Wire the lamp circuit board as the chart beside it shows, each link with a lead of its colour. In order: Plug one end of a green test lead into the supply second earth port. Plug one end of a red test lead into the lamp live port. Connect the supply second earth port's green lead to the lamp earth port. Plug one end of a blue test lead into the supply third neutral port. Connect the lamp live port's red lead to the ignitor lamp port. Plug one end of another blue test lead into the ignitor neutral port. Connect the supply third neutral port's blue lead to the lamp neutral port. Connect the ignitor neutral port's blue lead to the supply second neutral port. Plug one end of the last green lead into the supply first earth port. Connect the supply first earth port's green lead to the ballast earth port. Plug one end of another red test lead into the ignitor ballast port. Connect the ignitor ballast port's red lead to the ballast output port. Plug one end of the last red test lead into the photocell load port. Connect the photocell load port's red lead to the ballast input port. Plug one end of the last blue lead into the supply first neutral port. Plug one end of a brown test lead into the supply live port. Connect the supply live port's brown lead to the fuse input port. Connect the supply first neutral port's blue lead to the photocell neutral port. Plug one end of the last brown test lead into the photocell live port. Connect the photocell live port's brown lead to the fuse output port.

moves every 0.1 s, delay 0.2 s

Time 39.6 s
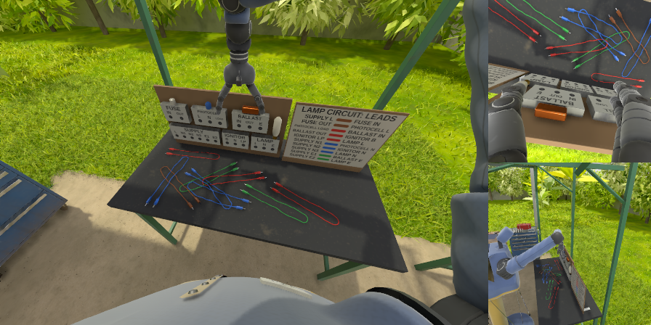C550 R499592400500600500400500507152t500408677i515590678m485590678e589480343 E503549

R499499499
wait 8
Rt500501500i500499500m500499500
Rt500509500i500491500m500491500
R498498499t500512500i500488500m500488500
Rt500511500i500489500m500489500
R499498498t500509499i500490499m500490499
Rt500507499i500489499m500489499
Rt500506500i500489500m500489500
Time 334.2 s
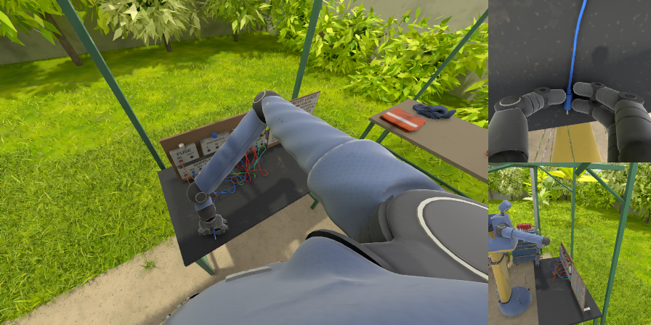C550 R463728322500600500597500525008t500483659i515514660m485513660e525583388 E477549

Rt500499500i500495500m500501500
Ri500495500
Rt500504497i500497498m500496498
hold
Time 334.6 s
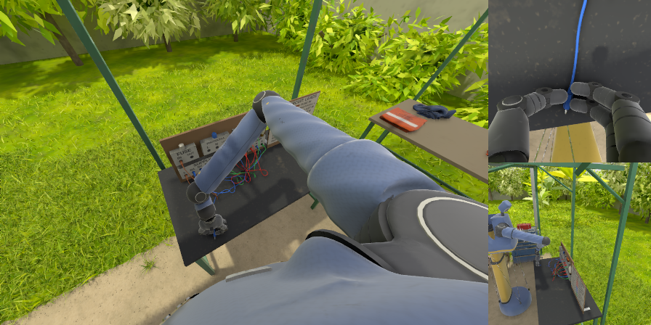C550 R463728322500600500597500525004t500484659i515510661m485512661e525583388 E477549

Rt500505498
hold
R500498499
R500492499t500504498
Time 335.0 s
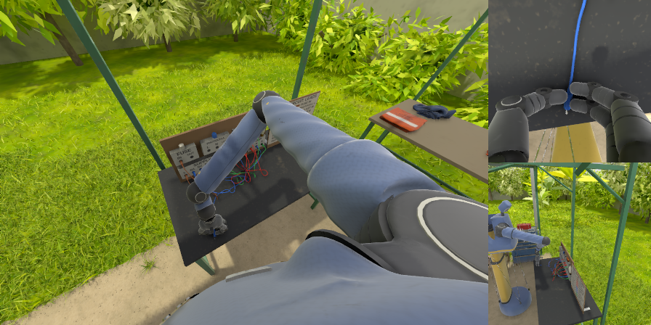C550 R463728322500600500597500525003t500485659i515509660m485511660e525583388 E477549

R500485498500501500500
R499477498500504500500t500506497i500497498m500495497
R499473500500508500500e506482505
R500474504500514500500e509482505
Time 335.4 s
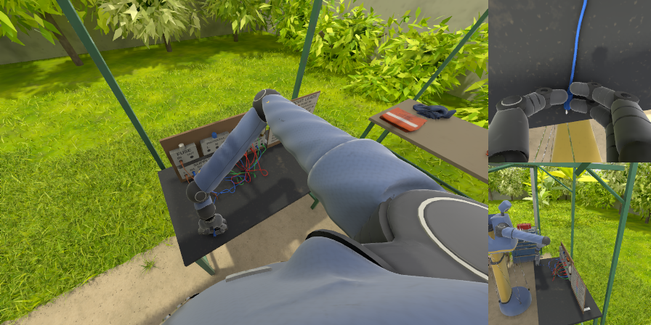C550 R463725322500600500597500524003t500485659i515510660m485511660e526580388 E477549

R501475511500519500500t500507496i500496498m500493497e517484506
R503473519500524501500e526481507
R504469527500529501500i500495497
R505463535500535501500t500508495i500494497m500492496
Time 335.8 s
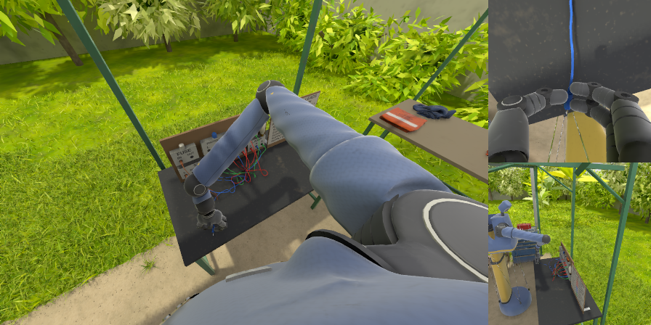C550 R463714325499600500600501503003t500485659i515510660m485511660e532572391 E477549

R505461538500538501500
R505458541500540501500t500509495
R506460540500539500500e536471503
R505459540501539501500t500510494i500493496m500491495e535471502
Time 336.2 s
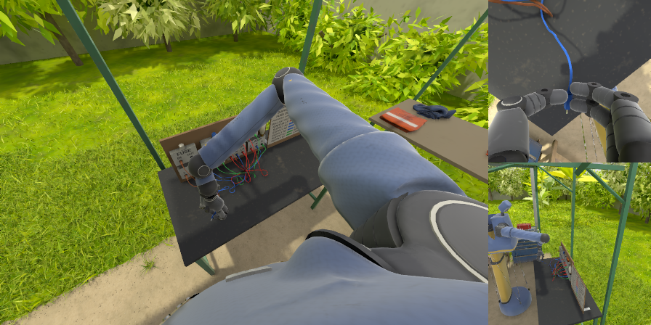C550 R466699340497600501588503453002t500485659i515509660m485511661e548562393 E477549

R505459539501539501500e532473500
R505459540501540500500t500511494i500492496m500490495
R505459541501540500500
R505462540501539500500t500512493i500491495m500489494
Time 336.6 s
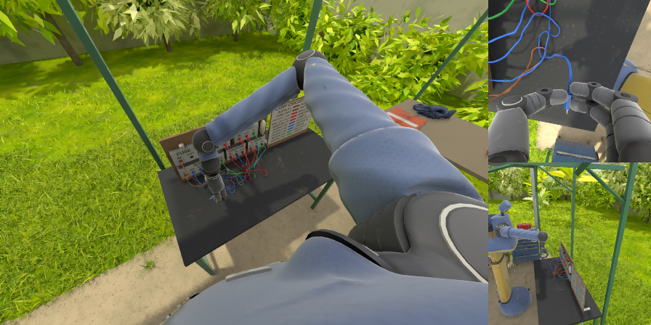C550 R468682357496600503549504413002t500486659i515509660m485511661e561550393 E477549

R505466539501539500500e519481497
R505474540502539500500t500513492i500490494m500488493e513485497
R505481539502539500500e506481497
R505488541502540499500t500514491m500487493e501479498
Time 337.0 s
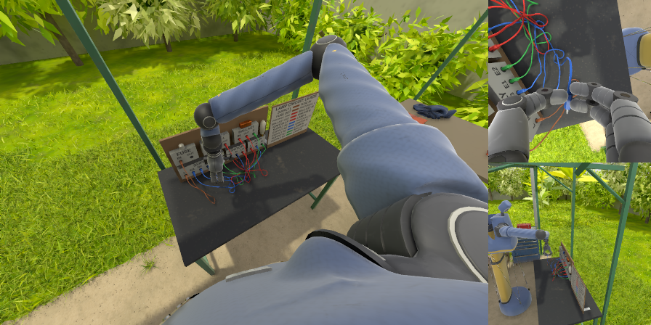C550 R471667375498600505494505400002t500486659i515509660m485511661e569541392 E477549

R505493541501539499500e500488499
R505499539501538499500t500515490i500489493m500486492e500501500
R503501539502536500500
R500505536502529500500
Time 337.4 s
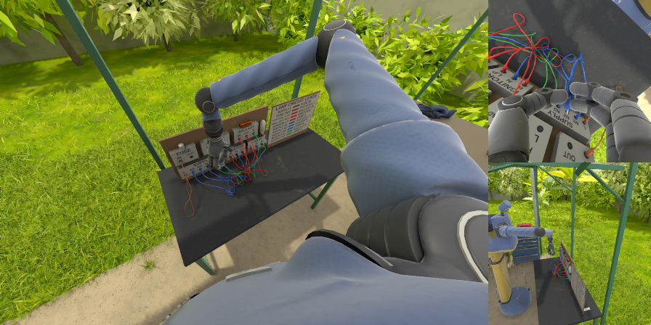C550 R474663392503600506441507419002t500486659i515509660m485511661e570536391 E477549

R496509532501521499500t500516490i500488493m500485492
R491514528501512499500
R488517523501505500500t500517489i500487492m500484491
R488517518e484510502
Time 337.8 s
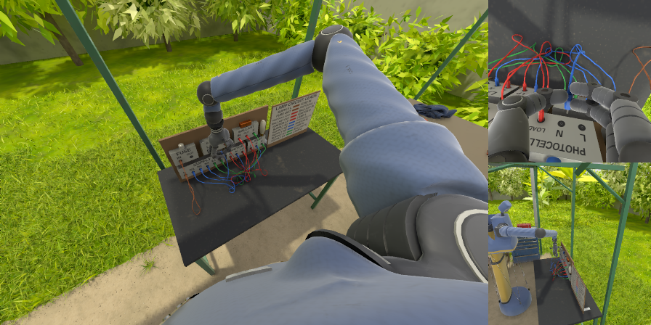C550 R474666407506600506415508448002t500486659i515509660m485511661e566540392 E477549

R491515514t500518488i500486491m500483490e487509502
R493508509
R497505504
Rt500519487i500485491m500482490
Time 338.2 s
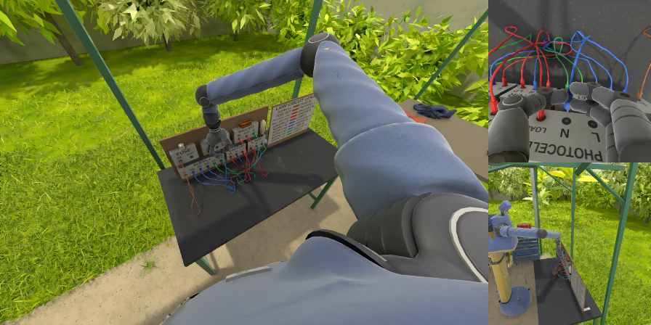C550 R470675415506600506414508450002t500486659i515509660m485511661e561545392 E477549

R499499499
R499498499501500500500t500520486i500484490m500481489
hold
Rt500521485i500483489m500480488
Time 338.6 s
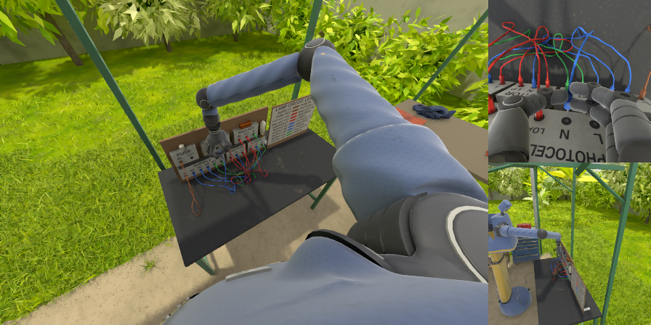C550 R469676416506600506414508450001t500486659i515509661m485511661e560546393 E477549

hold
Rt500522485
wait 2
R498498501
R496498504
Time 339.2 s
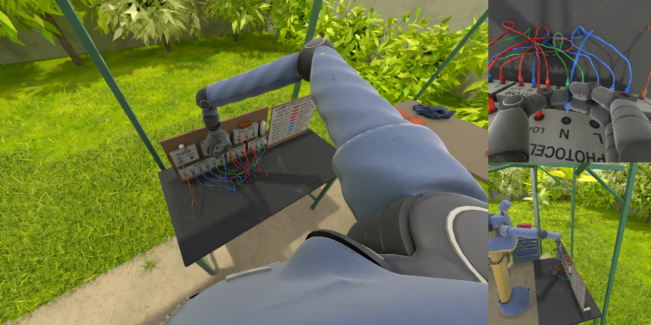C550 R469676416506600507414509450001t500486660i515509661m485511661e560546393 E477549

R495498505
R495499505
R496499505
R496498504
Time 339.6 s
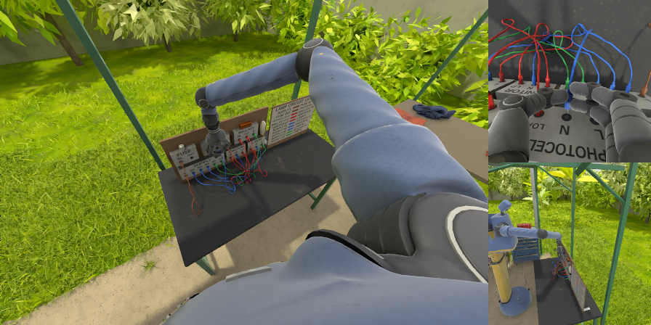C550 R468676418506600507414509450001t500487660i515509661m485511661e558547393 E477549

R497497504
R497497503
R497498502
Rt500522483i500482488m500479487
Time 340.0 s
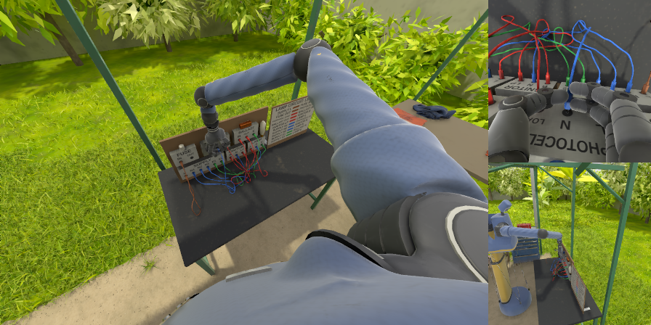C550 R467676420506600506414509450001t500487660i515509661m485511661e557547393 E477549

hold
hold
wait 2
R498497501
R496496504
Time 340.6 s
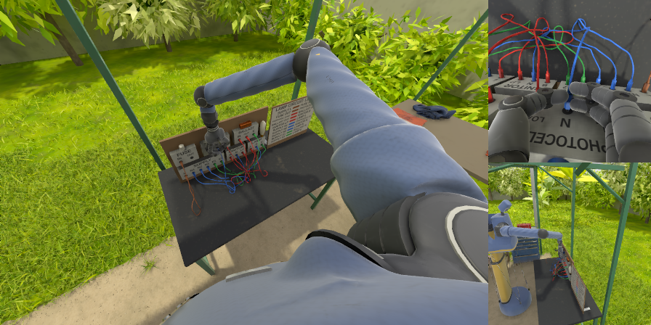C550 R466676421506600507414509450001t500486660i515509661m485511661e557547393 E477549

R494496506
R494496507
R495496506
R496496504
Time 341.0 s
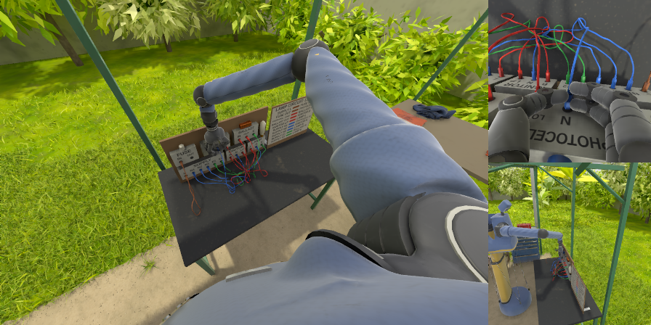C550 R465676423506600506414509450001t500486660i515509661m485511661e555547393 E477549

R497497502
R498498500
R498498499
hold
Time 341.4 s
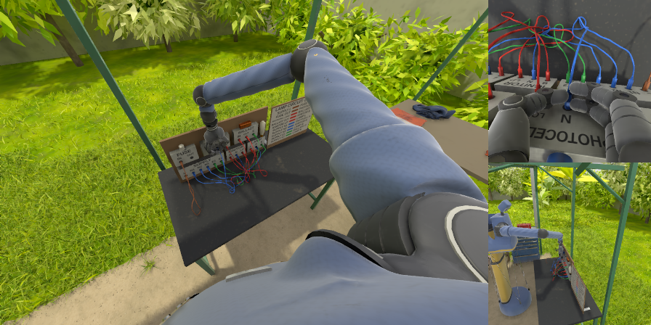C550 R465676423506600506414509450001t500486660i515509661m485511661e555547394 E477549

hold
R499498499t500520486i500485490m500482489
R499498498t500509493i500496495m500493494
R500498498t500494499i500509498m500506497
Rt500490499i500514499m500511498
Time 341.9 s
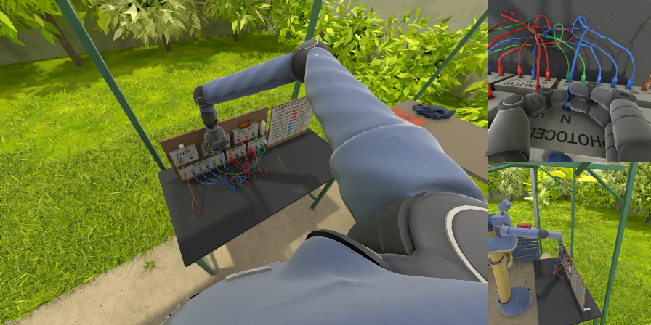C550 R466676423506600507414509450001t500486660i515509661m485511661e556547393 E477549

Rt500488500i500515501m500512500
Rt500492500i500509501
Rt500498500i500503501m500503501
hold
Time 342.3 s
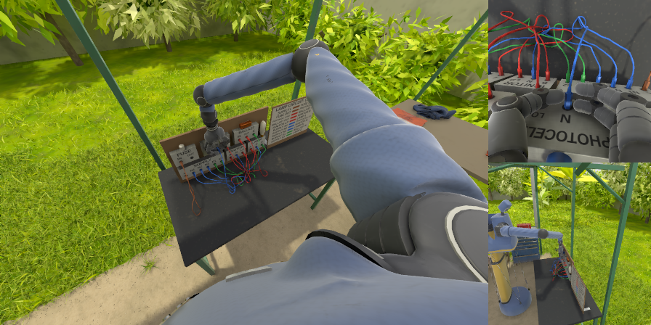C550 R466676422506600507414509450023t500476659i515522660m485521660e556547393 E477549

hold
R501492496
R503485491
R509480482e512489499
R514479475e517484498
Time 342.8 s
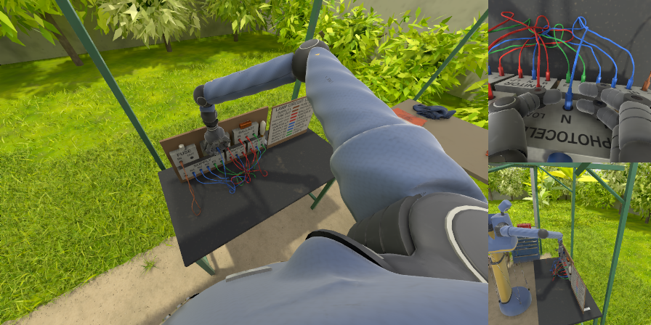C550 R466674422506600507414509450025t500476659i515523660m485523660e558545393 E477549

R521479472500501500500e519476497
R528481474499503500500e525474495
R539480484499505500500e536482494
R550480495499507500500e552489491
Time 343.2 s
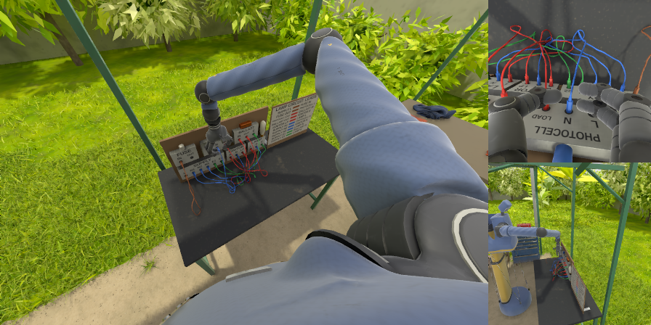C550 R473667412506600507414509451025t500476659i515523660m485523660e567536391 E477549

R557478506499508500500e557492489
R560480511498509500500e558493486
R559479514498510500500e556494484
R559479514499510500500e554497482
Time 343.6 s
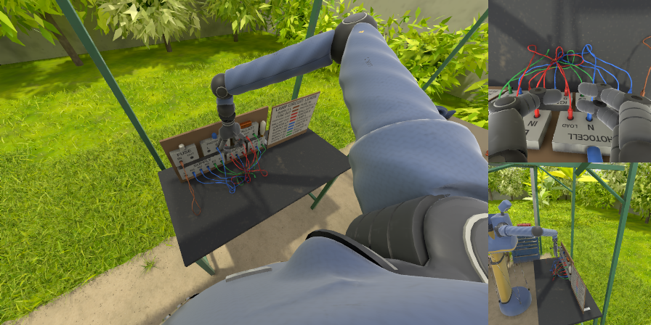C550 R494658411506600506409508459025t500476659i515523660m485523660e589531386 E477549

R558479514499510500500e553497480
R558479514499509501500e550497478
R559479514499509500500e548499477
R560480514500510500500e545500476
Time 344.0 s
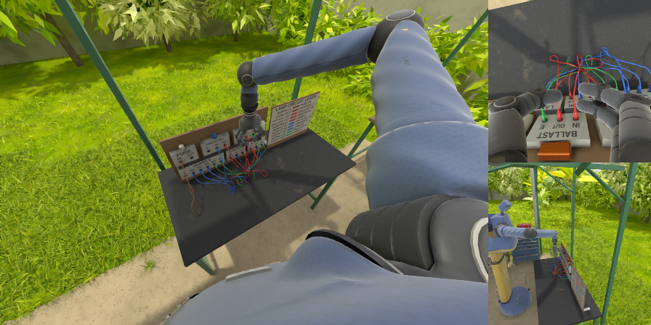C550 R518651417505600504404505473025t500476659i515523660m485523660e612529377 E477549

R558480514500510500500e542501476
R559479514500510500500e540502475
R558479514499509500500e536503476
R558479514499509500500e534505476
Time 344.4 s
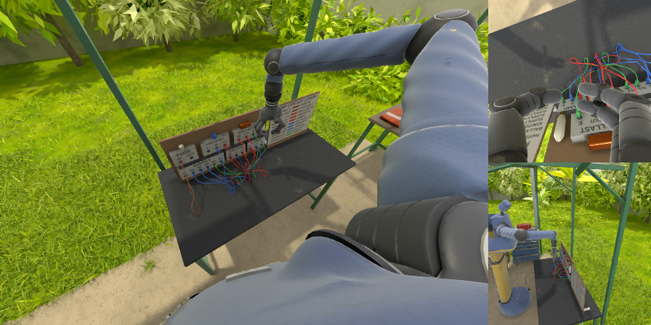C550 R543643423504600502401504486024t500476659i515523660m485523660e631529366 E477549

R558479514500510500500e533504475
R559480513500510500500e528503477
R559479514500509500500e524499478
R558478514500509500500e519492480
